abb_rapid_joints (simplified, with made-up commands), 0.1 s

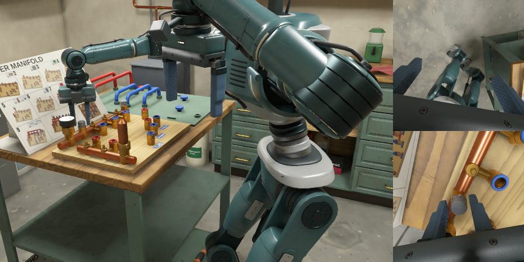R joints 82 36 -86 65 85 -86 114, 581 -266 942, 0 1 -100, -100 -8 0, 33. L joints 128 78 -87 129 -57 115 -86, 270 309 1186, 0 1 -100, 58 -82 0, 110. Torso joints 430. Base. Camera 340 953 1399, -11 -92 -39, -99 12 0
T_ROB_R: MoveAbsJ [82.0,36.2,-86.0,65.1,85.2,-86.4,114.3], v10, fine, tool0;
T_ROB_R: g_MoveTo 33.4;
T_ROB_L: MoveAbsJ [127.7,77.8,-86.6,128.6,-56.6,115.2,-86.3], v10, fine, tool0;
T_ROB_L: g_MoveTo 110.0;
Set_torso [429.5];
Set_base [0.0,0.0,0.0];

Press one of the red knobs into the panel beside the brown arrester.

T_ROB_R: MoveAbsJ [82.9,36.4,-85.6,65.5,85.5,-87.5,114.4], v40, fine, tool0;
Set_base [-0.1,0.2,0.0];
